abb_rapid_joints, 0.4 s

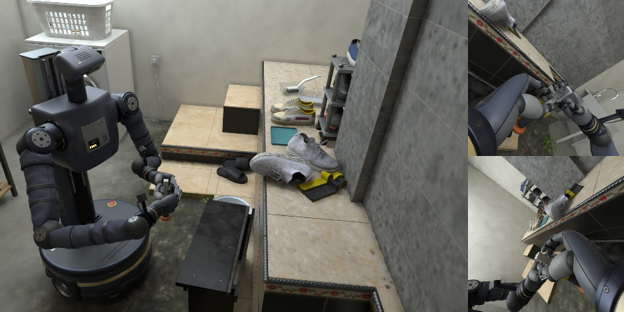R joints 42 31 -33 84 128 -70 20, 509 -56 782, -65 76 0, 76 65 -5, 27, tips 16 27 123, 23 68 124, 6 68 124, -10 40 65, -22 39 59. L joints 14 13 -51 125 -40 -55 138, 497 -44 741, 61 -79 -3, -80 -61 1, 5, tips 17 -36 125, 26 -57 125, 10 -57 126, -10 -43 56, -22 -42 51. Torso joints 400. Base. Camera 1162 -878 1564, -36 77 -53, 89 46 6
T_ROB_R: MoveAbsJ [42.1,31.1,-32.7,83.7,127.6,-70.0,20.3], vmax, fine, tool0;
T_ROB_R: g_MoveTo 26.7;
T_ROB_R: Set_thumb [16.0,26.6,123.1];
T_ROB_R: Set_index [23.3,68.3,124.3];
T_ROB_R: Set_middle [6.2,68.2,123.9];
T_ROB_R: Set_ring [-10.1,40.4,65.1];
T_ROB_R: Set_little [-21.6,39.2,58.9];
T_ROB_L: MoveAbsJ [13.6,13.2,-51.0,124.8,-39.6,-54.6,138.0], vmax, fine, tool0;
T_ROB_L: g_MoveTo 5.5;
T_ROB_L: Set_thumb [17.4,-36.2,124.6];
T_ROB_L: Set_index [26.0,-56.8,125.0];
T_ROB_L: Set_middle [9.7,-56.6,125.7];
T_ROB_L: Set_ring [-9.7,-43.2,55.7];
T_ROB_L: Set_little [-22.0,-41.7,50.8];
Set_torso [400.2];
Set_base [0.0,0.0,0.0];

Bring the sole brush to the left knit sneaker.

T_ROB_R: MoveAbsJ [42.0,31.2,-32.7,83.9,127.6,-70.0,20.3], vmax, fine, tool0;
T_ROB_R: g_MoveTo 30.5;
T_ROB_R: Set_thumb [15.1,25.5,123.9];
T_ROB_R: Set_index [23.9,68.0,125.2];
T_ROB_R: Set_middle [6.3,67.8,125.1];
T_ROB_R: Set_ring [-10.2,40.3,65.1];
T_ROB_R: Set_little [-21.5,39.2,59.7];
T_ROB_L: g_MoveTo 0.0;
T_ROB_L: Set_thumb [22.3,-77.0,101.6];
T_ROB_L: Set_index [19.5,-36.0,115.4];
T_ROB_L: Set_middle [4.6,-38.9,116.0];
T_ROB_L: Set_ring [-9.9,-42.6,55.8];
T_ROB_L: Set_little [-21.5,-41.3,51.7];
